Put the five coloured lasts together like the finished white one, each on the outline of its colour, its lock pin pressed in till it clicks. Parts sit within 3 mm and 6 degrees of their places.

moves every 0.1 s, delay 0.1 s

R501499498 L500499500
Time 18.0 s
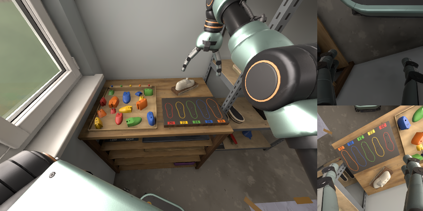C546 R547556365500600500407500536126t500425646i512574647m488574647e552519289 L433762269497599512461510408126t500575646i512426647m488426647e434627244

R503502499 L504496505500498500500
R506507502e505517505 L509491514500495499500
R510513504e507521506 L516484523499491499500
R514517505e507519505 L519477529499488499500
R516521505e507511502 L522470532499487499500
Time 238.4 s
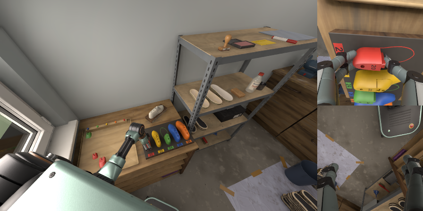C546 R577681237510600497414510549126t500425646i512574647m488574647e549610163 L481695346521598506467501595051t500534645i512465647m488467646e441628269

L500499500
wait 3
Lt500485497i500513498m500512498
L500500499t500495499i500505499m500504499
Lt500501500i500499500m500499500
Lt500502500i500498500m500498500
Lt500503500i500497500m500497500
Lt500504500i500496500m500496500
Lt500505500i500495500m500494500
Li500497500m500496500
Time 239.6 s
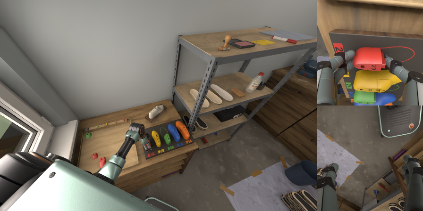C546 R577681237510600497414510549126t500425646i512574647m488574647e549610163 L481695346521598506467501594060t500539645i512461647m488463647e441628268

Li500499500
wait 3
L500498499
L500497499
L499495499
L499491499
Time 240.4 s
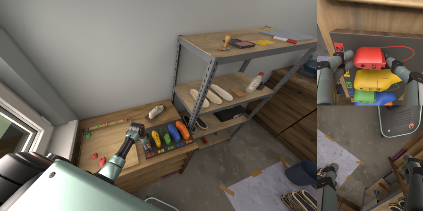C546 R577681237510600497414510549126t500425646i512574647m488574647e549610163 L481694346521598506467501595065t500542645i512459647m488460646e441628268

L498486498500499500500
L491483492500496501500
L481484484499491501500
L469490475499482502500
L459497470498475503500
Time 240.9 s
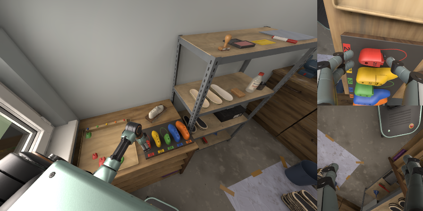C546 R576681236509600497414510549126t500425646i512574647m488574647e549610163 L473687340518598508454501589065t500542645i512459647m488460646e433628261

L449502471497469504500
L443503476497467504500
L442504482497467503500
L440504485496466503500
L438504488495465502500
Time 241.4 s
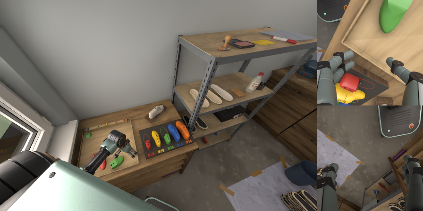C546 R577681237510600497414510549126t500425646i512574647m488574647e549610163 L444689329506599510412500548065t500542645i512459647m488460646e405618253

L439504489495466502500
L440504489495466501500
L440505490495466501500
L447505492496470500500
L455505493497475500500
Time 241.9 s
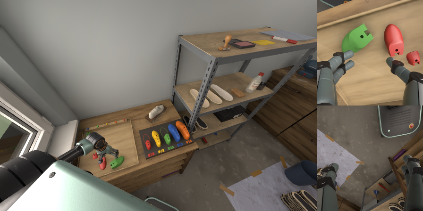C546 R577681237510600497414510549126t500425646i512574647m488574647e550610163 L413692324500600503401501490065t500542645i512459647m488460646e381596260

L465507494497482500500
L475508495498490500500
L487505497500496500500
hold
hold
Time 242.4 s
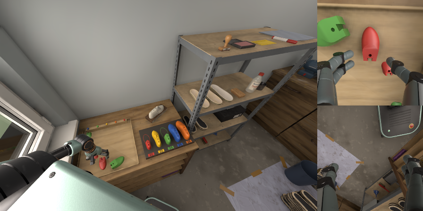C546 R577681237510599497414510549126t500425646i512574647m488574647e550610163 L401695322501600500404501472065t500542645i512459647m488460646e377590262

hold
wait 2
L502499500
L503499500
hold
hold
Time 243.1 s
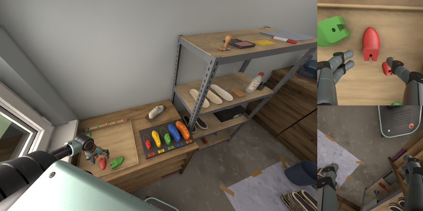C546 R577681237510600497414510549126t500425646i512574647m488574647e550610163 L402695322500600501404501472065t500542645i512459647m488460646e378590261

hold
L500506499t500495500i500505500m500505500
L500513499
L501517500499499500500t500495500i500505500m500505500
L501516500t500497500m500502500
L501513500t500491499i500507499m500507499
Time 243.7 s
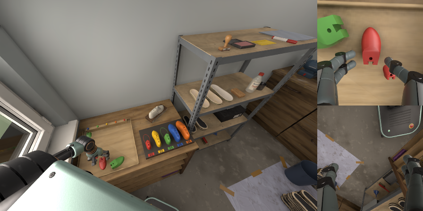C546 R577681237510600497414510549126t500425646i512574647m488574647e550610163 L402700322501600500404500471056t500537645i512464647m488464647e383598259

L501508499t500496500i500503500m500503500
L500504499t500501500i500499500m500499500
Lm500497501
Li500498500m500498500
L501499500
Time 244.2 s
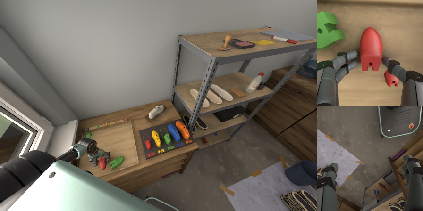C546 R577681237510599497414510549126t500425646i512574647m488574647e550610163 L401704322500600500404500471053t500535645i512466646m488465647e385601259

Lt500496500i500504500m500504500
Li500505500m500505500
Lt500496500m500505500
Lt500496500i500505500m500505500
Lt500496500i500505500m500505500
Lt500496500i500505500m500505500
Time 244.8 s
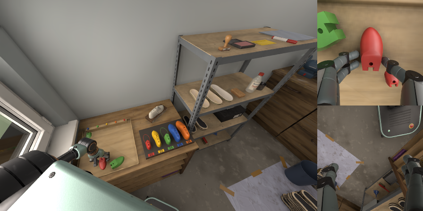C546 R577681237510600497414510549126t500425646i512574647m488574647e550610163 L402704322500600500404500471042t500530645i512471646m488472647e385601259

Lt500501500i500501500m500505500
Lt500501500i500499500m500505500
Lm500505500
Lm500505500
Lt500494499i500505499m500503499
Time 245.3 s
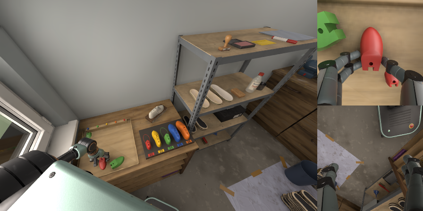C546 R577681237510600497414510549126t500425646i512574647m488574647e550610163 L402704322500600500404500471039t500530645i512472647m488478647e385601259

Lt500489498i500508498m500506498
L500498500i500508498
L500494500t500489497i500508498m500508497
L502489500t500489497i500509498
L505481501t500487496i500510498m500510497
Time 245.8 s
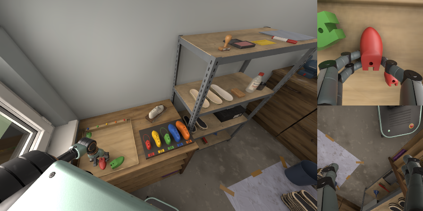C546 R577681237510600497414510549126t500425646i512574647m488574647e550610163 L401702322500600500404500471035t500528645i512474646m488478646e383599259

L510475503500499500500i500511498
L518474507500492500500t500486496
L525478510500483500500i500511497m500511497
L530483513500472500500
L532489513499464500500t500486496
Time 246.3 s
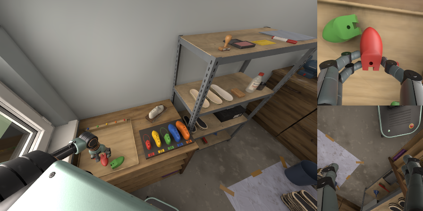C546 R577681237510599497414510549126t500425646i512574647m488574647e550610163 L408692325500600500408500460034t500528645i512474647m488478646e380594262

L532493514500460500500t500485496i500512497m500512497
L532495514500459500500t500483495i500514496m500513496
L532495513500459499500
L533495514500459499500
L533496513500459500500
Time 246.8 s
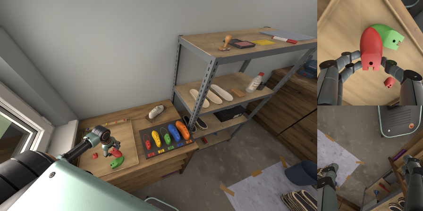C546 R577681237510599497414510549126t500425646i512574647m488574647e549610163 L427688333501600500464500407034t500527645i512474647m488479646e396611264

L533496513500459500500
L532496513500459500500
L532496514500459500500
L532495513500459500500
L533495514501458499500
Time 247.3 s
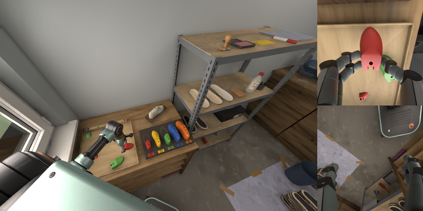C546 R577681237510600497414510549126t500425646i512574647m488574647e549610163 L444686340501600500538500407034t500527645i512474647m488479646e415622268

L531496513501459500500
L532496513501459500500
L532495513501459500500
L533495513501458500500
L532496513501460499500
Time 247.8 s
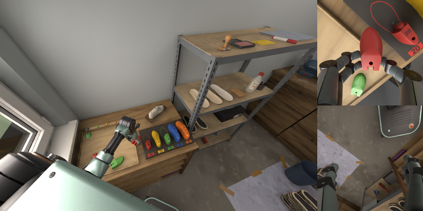C546 R577681237510600497414510549126t500425646i512574647m488574647e549610163 L461684348500600502591501459034t500527645i512474647m488479646e434627272

L531497513501461499500
L528497512501463500500
L524499510500468500500
L520502508500477500500
L516505506501485500500
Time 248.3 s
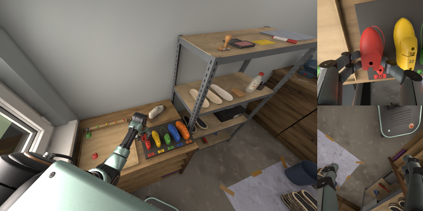C546 R576681236510600497414510549126t500425646i512574647m488574647e549610163 L474684353499600503598500518034t500527645i512474647m488479646e447626277

L508504502
L502501500500498500500
hold
hold
hold
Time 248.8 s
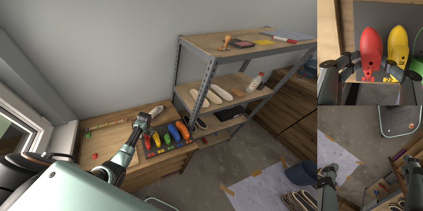C546 R576681236509600497414510549126t500425646i512574647m488574647e549610163 L479685355499600503595501531034t500527645i512474647m488479646e451626279

hold
L499499499
L498498499
hold
L499499499
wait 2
L499500499501501500500
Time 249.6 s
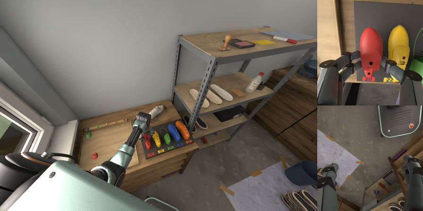C546 R577681236510600497414510549126t500425646i512574647m488574647e549610163 L478685355499600503595500531034t500527645i512474647m488479646e451626279

L498502499502503501500
L498503499502503502500
L499504499501502501500
L500504499
L500503498
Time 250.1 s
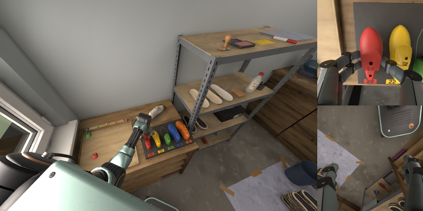C546 R576681237510600497414510549126t500425646i512574647m488574647e549610163 L478687355497600505596501528034t500527645i512474647m488479646e451626278

L500501498
L500501499
L500502499
L499502499
L499503499
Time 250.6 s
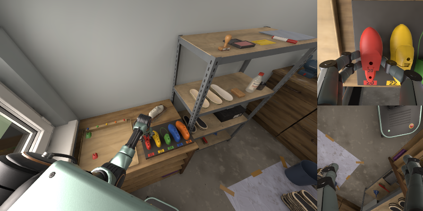C546 R576681236510600497414510549126t500425646i512574647m488574647e549610163 L478689355497600505596501528034t500527645i512474647m488479646e451626278

L499504499
L500504499500499500500
L500504498
L500505498
L499505498
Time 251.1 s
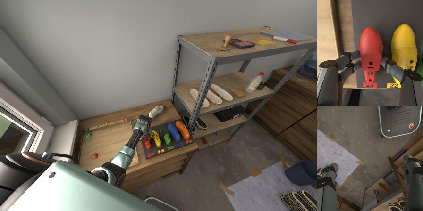C546 R576681236510600497414510549126t500425646i512574647m488574647e549610163 L478691355497600505596501529034t500527645i512474647m488479646e451626278

L499505499500499500500
L499505498
L500505498
L500505498
L500505499
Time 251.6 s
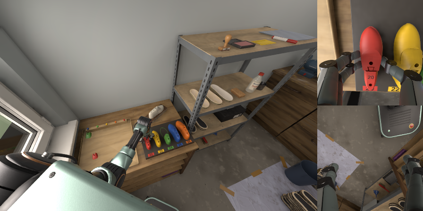C546 R576681236510600497414510549126t500425646i512574647m488574647e549610163 L478694354497600505596501530034t500527645i512474647m488479646e452626278

L500505498
L500505498
L500505498
L500504498
hold
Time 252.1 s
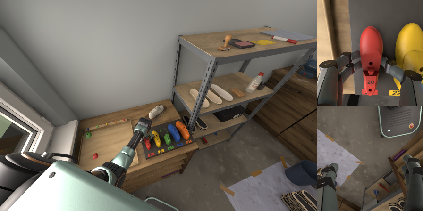C546 R576681236510600497414510549126t500425646i512574647m488574647e549610163 L478697355497600505596501530034t500527645i512474646m488479646e452626278

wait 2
Lt500488497i500510498m500509498
L500500498t500496499i500503499m500503499
Lt500501500i500499500m500499500
L500499498t500502500i500498500m500498500
L500497498t500503500i500497500m500497500
L499495500t500504500i500496500m500496500
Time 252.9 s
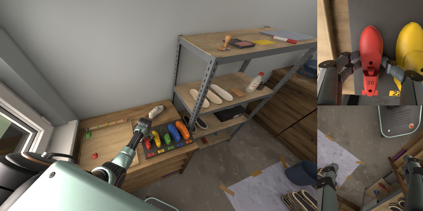C546 R576681236510600497414510549126t500425646i512574647m488574647e549610163 L478697354497600504596501530038t500529645i512473647m488477647e452626278

L499489500t500503500i500497500m500495500
L498483500t500501500m500494500
L491476497
L481472494
L465473490500498500500
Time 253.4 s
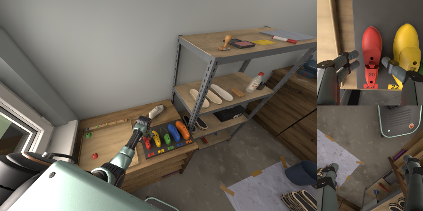C546 R576681236509600497414510549126t500425646i512574647m488574647e549610163 L475689354497600505596501529046t500532645i512469647m488470647e447627276

L451478487500495500500
L442485485499493500500
L437491484499492500500
L434495483499491499500
L436498483498491499500
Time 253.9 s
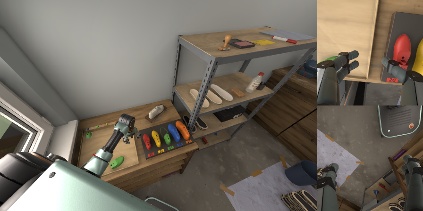C546 R577681237509600497414510549126t500425646i512574647m488574647e549610163 L451681348496600504592502538046t500532645i512469647m488469647e423624272

L436499483498490500500
L436499483499490500500
L436500483499491500500
L436501483499491500500
L437505484499491499500
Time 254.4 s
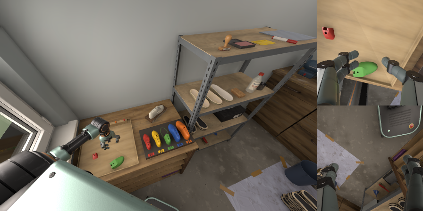C546 R577681237510600497414510549126t500425646i512574647m488574647e550610163 L417681339497600501584502554046t500532645i512469647m488469647e386601269

L440510485499491499500
L446518487499492500500
L459524490499494500500
L474526492500496500500
L487524495
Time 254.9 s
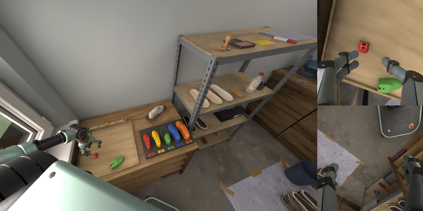C546 R577681237510599497414510549126t500425646i512574647m488574647e550610163 L386690332498600499575502566046t500532645i512469647m488469647e376585269

L497515498
hold
hold
hold
L501499499
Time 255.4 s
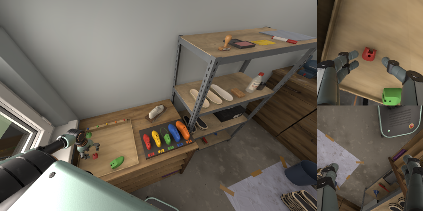C546 R577681237510599497414510549126t500425646i512574647m488574647e550610163 L384695332498600499575502567046t500532645i512469647m488469647e378590268

hold
L502499499
hold
hold
hold
L501505499t500498500i500502500m500502500
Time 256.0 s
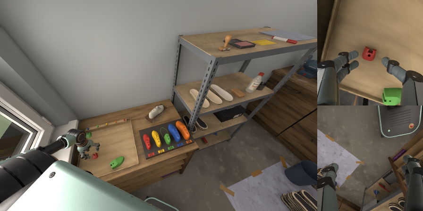C546 R577681237510599497414510549126t500425646i512574647m488574647e550610163 L384695331498600499575502567046t500532645i512469647m488469647e378590268

L501512499499499500500t500493499i500506499m500506499
L500516499t500498500i500502500m500502500
L500516500t500492499i500507499m500507499
L501513499t500501500i500499500m500499500
L502509499
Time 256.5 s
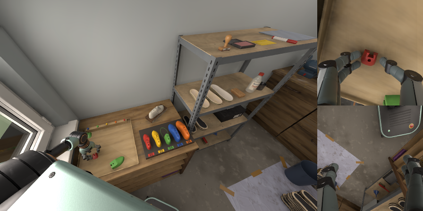C546 R577681237510600497414510549126t500425646i512574647m488574647e550610163 L384702331498600498574503567035t500526645i512474646m488474646e383597267

L501504499t500504501
hold
hold
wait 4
L500499501
hold
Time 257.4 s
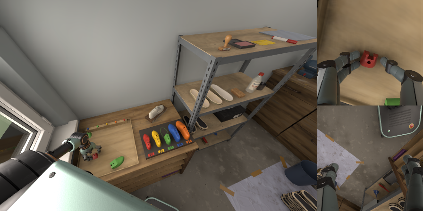C546 R577681237510599497414510549126t500425646i512574647m488574647e550610163 L384704331498600499574503567041t500529645i512472646m488472646e385600267

hold
hold
Lt500496500i500505501
Lt500491500
Li500506501
Li500507500
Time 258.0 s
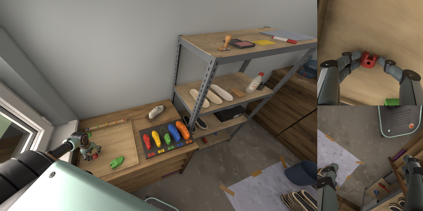C546 R577681237510600497414510549126t500425646i512574647m488574647e550610163 L384704332498600499574503567031t500523646i512476647m488472646e385600267

Lt500497500i500507499
Lt500497500i500507499
Li500508499
hold
Li500508499
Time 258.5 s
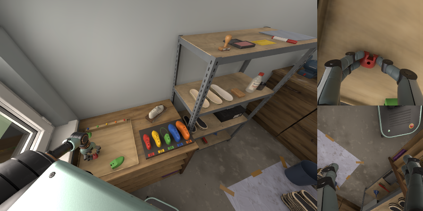C546 R577681237510600497414510549126t500425646i512574647m488574647e550610163 L384704332498600499574503567027t500521646i512482648m488472646e385600267

Li500509498
Li500511497
Li500511496
Li500511496
hold
L501498500
L501494500
L503490500
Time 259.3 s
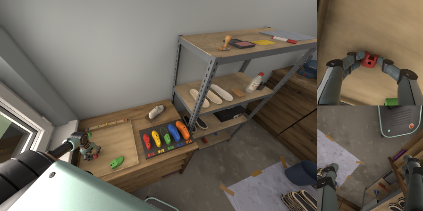C546 R577681237510600497414510549126t500425646i512574647m488574647e550610163 L384704331498600499574503567028t500523647i512484647m488472646e384599267

L511487502
L521485504500502500500
L530485507500509500500
L534487508500517500500
L538488509500529500500
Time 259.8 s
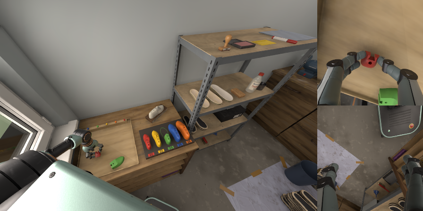C546 R577681237510599497414510549126t500425646i512574647m488574647e550610163 L393697334497600499580503560028t500523647i512484647m488472646e384598267

L538490508500538500500
L537492508500541500500
L538492509499543500500
L538492509499542500500
L539493509500543500500
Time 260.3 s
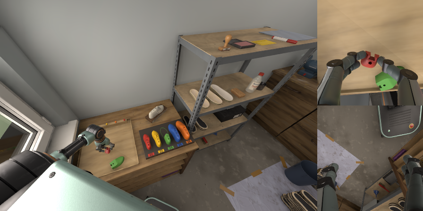C546 R577681237510599497414510549126t500425646i512574647m488574647e550610163 L413693338497600500600503494028t500523647i512484647m488472646e393608267

L537494508500542500500
L538493509500543500500
L538493509500543500500
L538494508500543500500
L538494508500543500500
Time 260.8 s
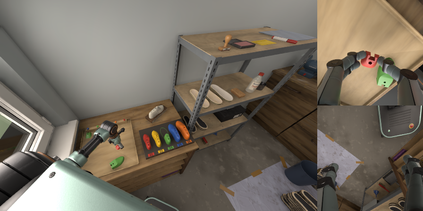C546 R577681237510599497414510549126t500425646i512574647m488574647e549610163 L433689343498600502567503426028t500523647i512484647m488472646e408619269

L538493508500543501500
L537493508500542501500
L537493509500542500500
L538494509500543500500
L537495508500543501500
